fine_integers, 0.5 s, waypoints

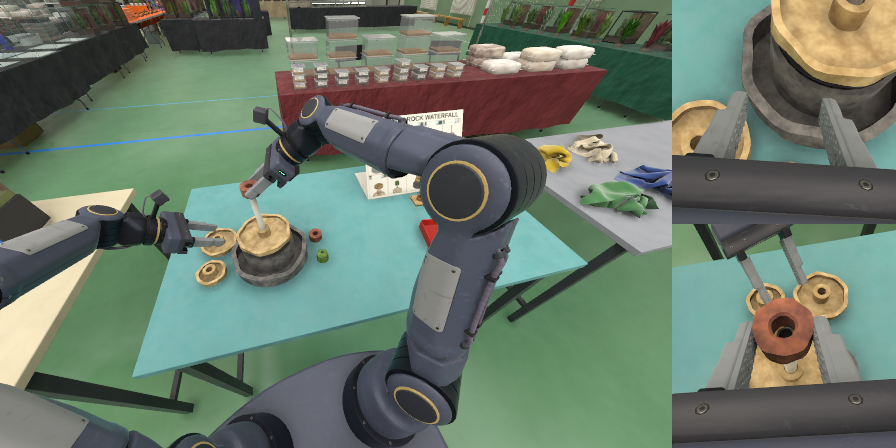R 514 -2 278, 18 75 -64, 97 -23 0, 42. L 544 136 129, 19 -74 -64, -97 -25 0, 54. Base. Head -21 47. Camera 47 -29 605, 63 -25 -73, -37 -93 0
51360,-166,27789,-19230,-15221,-9028,4211,54354,13624,12935,19407,-15036,9063,5438,0,0,0,-3746,8199

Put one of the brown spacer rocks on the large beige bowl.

51380,-149,27794,-19228,-15219,-9028,3421,60971,18326,9319,19420,-15033,9071,5438,7,10,-1,-3742,8199
